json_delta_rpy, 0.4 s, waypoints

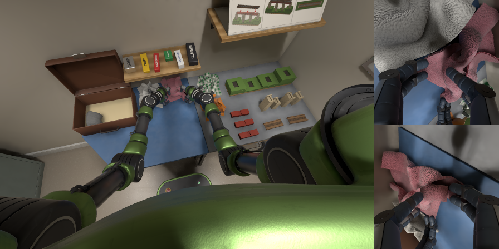R 664 -135 36, 53 28 -80, -71 -38 -60, 45, tips 0 -32 146, 12 30 147, -12 30 147. L 678 -29 28, 38 -31 -87, 66 -56 50, 29, tips 0 24 145, 12 -22 146, -12 -22 147. Base. Camera 93 -15 869, 40 -10 -91, -24 -97 0

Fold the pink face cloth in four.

{"right": {"position": {"x": -26.5, "y": 1.7, "z": -7.4}, "rotation": {"roll": -1.2, "pitch": 2.2, "yaw": 2.3}, "grip": 0.36, "thumb": {"thumb_x": 0.0, "thumb_y": 0.2, "thumb_z": 0.0}, "index": {"index_x": 0.0, "index_y": -0.3, "index_z": 0.1}, "middle": {"middle_x": 0.0, "middle_y": 0.4, "middle_z": 0.0}}, "left": {"position": {"x": -33.6, "y": -0.6, "z": -7.6}, "rotation": {"roll": 0.3, "pitch": 1.1, "yaw": -0.5}, "grip": 0.26, "thumb": {"thumb_x": 0.0, "thumb_y": -0.1, "thumb_z": 0.0}, "index": {"index_x": 0.0, "index_y": -3.3, "index_z": 0.4}, "middle": {"middle_x": 0.0, "middle_y": -4.2, "middle_z": 0.9}}}
